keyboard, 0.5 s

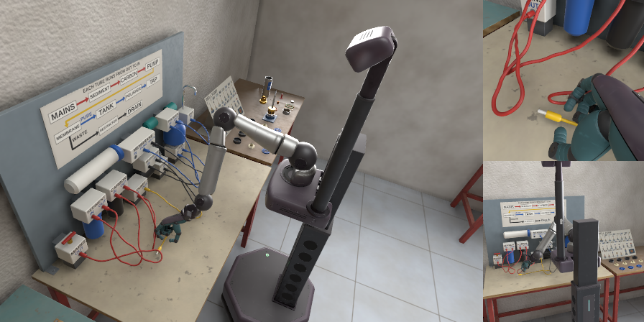R -160 1111 812, -12 87 -49, -97 1 24, 13, tips 17 27 106, 17 67 108, 6 43 74, -10 41 66, -22 39 59. Base. Camera 1161, 9 62 78, 99 -14 0

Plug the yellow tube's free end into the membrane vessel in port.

> a12 f21 s5 i2 q1
